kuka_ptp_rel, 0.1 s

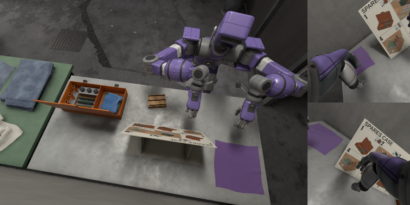R joints 134 41 -70 114 -109 99 -112, 532 -108 153, 0 0 -100, 100 0 0, 50, tips 15 15 124, 24 79 125, 6 79 125, -10 41 66. L joints 139 46 -76 115 74 -93 66, 532 132 152, 0 0 -100, -100 0 0, 50, tips 15 -15 124, 24 -79 125, 6 -79 125, -10 -40 66. Torso joints 274. Base. Camera 938 -239 955, -45 -9 -89, -22 98 1

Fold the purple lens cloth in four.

R: PTP_REL {A1 -0.04, A2 0.08, A3 0.01, A4 -0.01, A5 0.00, A6 -0.05, A7 -0.06}
R: GRIP(50.1)
L: PTP_REL {A1 0.01, A2 -0.10, A3 -0.03, A4 -0.06, A5 -0.02, A6 -0.02, A7 0.02}
L: GRIP(49.9)
SET_base({forward -0.8, left 13.0, turn_left 0.23})
